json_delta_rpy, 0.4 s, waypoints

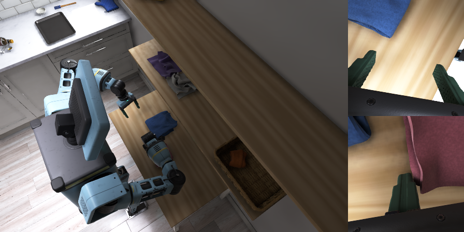R 314 14 832, 3 11 -99, 1 -99 -11, 0. L 325 263 954, 10 -39 -92, -97 -26 0, 90. Base. Camera 158 -553 2236, 26 43 -87, 85 -53 -1

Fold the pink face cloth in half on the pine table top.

{"right": {"position": {"x": 29.5, "y": -7.5, "z": 32.2}, "rotation": {"roll": -3.5, "pitch": -0.1, "yaw": 0.0}}, "left": {"position": {"x": 0.0, "y": 0.1, "z": 0.0}}, "base": {"forward": -0.1, "left": -0.1, "turn_left": 0.0}}
